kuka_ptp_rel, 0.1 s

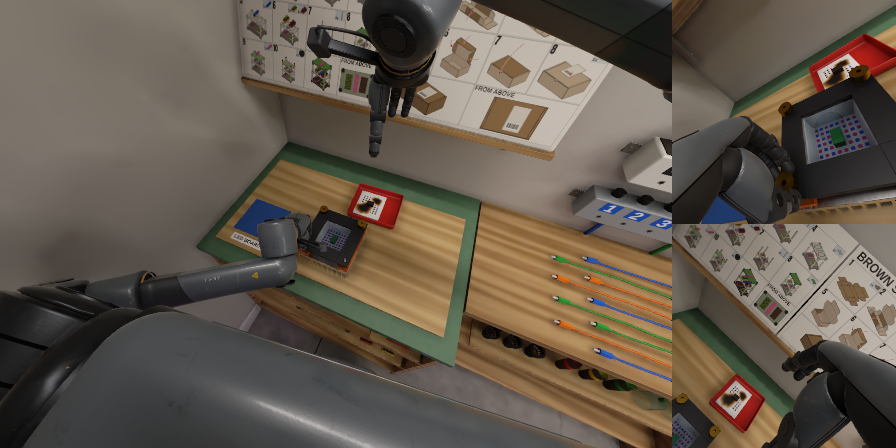R joints 96 44 -62 101 -111 94 -106, 502 49 454, 0 0 -100, 100 0 0, 96, tips 17 -13 122, 29 106 123, 6 107 125, -18 107 121. L joints 0 57 -48 128 -2 -71 79, 433 205 101, 0 -1 -100, -98 -21 0, 17, tips 18 -29 123, 25 -63 124, 6 -63 124, -13 -40 64. Torso joints 768. Base. Head 16 56. Camera 118 20 711, 54 15 -83, 28 -96 0

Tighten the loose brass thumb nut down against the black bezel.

R: PTP_REL {A1 0.01, A2 -0.06, A3 -0.02, A4 -0.02, A5 -0.02, A6 0.01, A7 0.03}
L: PTP_REL {A1 1.59, A2 5.32, A3 -0.77, A4 -0.28, A5 6.00, A6 10.10, A7 -9.21}
L: GRIP(2.4)
L: SET_middle({middle_x 0.0, middle_y -0.8, middle_z 0.9})
